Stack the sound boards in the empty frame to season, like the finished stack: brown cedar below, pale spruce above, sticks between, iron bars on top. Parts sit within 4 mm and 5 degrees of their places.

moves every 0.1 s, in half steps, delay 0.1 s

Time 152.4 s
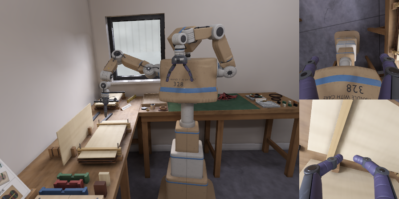C516 R408627590493599487534490407016t500481644i500513644e437522636 L544553536500600500402500518126t500575646i500426647e605486567

R440446449487446515500t500496502i500506503
R442448450487446515500t500499501i500505502
R442450448487446515500t500498501i500504502
R440450449487446517500t500503499i500496499
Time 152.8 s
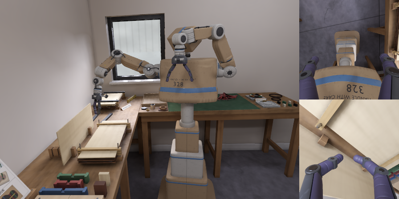C516 R395617579490596475568488428022t500479646i500518646e436521633 L544553536500600500402500518126t500575646i500426647e605486567

R440450451487448517500t500503500i500499500
R440448449487448515500t500505499i500492498
R442450448487448515500t500502501i500501501
R440448449487446515500t500504499i500494498
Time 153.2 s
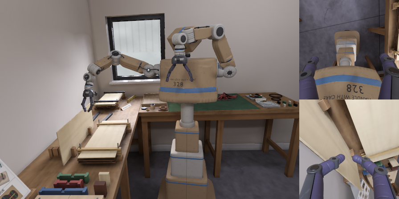C516 R382607568492593463591491459013t500484645i500513645e434522626 L544553536500600500402500518126t500575646i500426647e605486567

R442452452487450515500t500498501i500502501
R453460462489460513500t500499500i500502501
R468470474493470511500t500499501
R485480489496484506500i500502501
